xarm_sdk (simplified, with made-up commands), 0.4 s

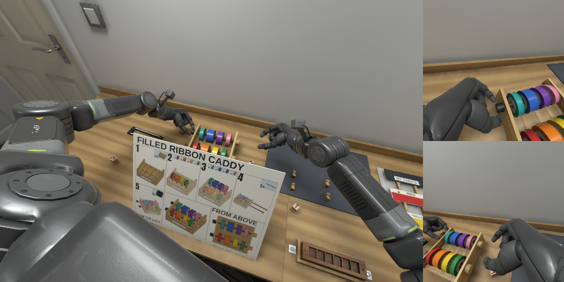R 516 121 157, -19 68 -70, 96 27 0, 22, tips 15 21 125, 15 72 125, 6 44 74, -10 40 66, -21 39 59. L 490 420 66, -2 -67 -74, -93 -26 26, 18, tips 16 -23 125, 15 -69 125, 7 -44 67, -10 -40 60, -22 -40 55. Base. Head 32 50. Camera 58 43 669, 54 34 -77, 53 -85 0
right.set_servo_cartesian([515.7, 121.1, 156.9, 180.0, -45.3, 105.8])
right.set_gripper_position(192)
right.move_thumb(15.1, 21.2, 124.8)
right.move_index(15.3, 72.3, 125.1)
right.move_middle(6.4, 43.6, 74.3)
right.move_ring(-10.1, 40.2, 66.0)
right.move_little(-21.1, 39.0, 59.3)
left.set_servo_cartesian([489.8, 420.4, 65.5, 160.9, -38.5, -62.5])
left.set_gripper_position(160)
left.move_thumb(15.7, -23.4, 125.0)
left.move_index(15.3, -69.3, 125.4)
left.move_middle(7.0, -43.7, 67.1)
left.move_ring(-9.7, -39.7, 59.9)
left.move_little(-21.8, -39.9, 54.7)
base.move(0.0, 0.0, 0.0)
head.move(32.1, 50.0)

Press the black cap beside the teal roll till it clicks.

right.set_servo_cartesian([513.0, 113.6, 169.6, 180.1, -45.4, 105.8])
right.set_gripper_position(189)
right.move_thumb(15.2, 21.3, 124.8)
right.move_index(14.9, 71.9, 124.9)
right.move_middle(6.4, 43.6, 74.4)
right.move_ring(-10.1, 40.3, 65.5)
right.move_little(-20.8, 39.1, 59.5)
left.set_servo_cartesian([460.7, 460.2, 138.3, 161.0, -38.6, -62.6])
left.set_gripper_position(179)
left.move_thumb(14.8, -21.6, 124.0)
left.move_index(15.3, -70.8, 125.5)
left.move_middle(6.0, -43.7, 73.1)
left.move_ring(-9.7, -39.7, 65.0)
left.move_little(-21.8, -39.9, 57.6)
base.move(0.0, -0.1, 0.0)
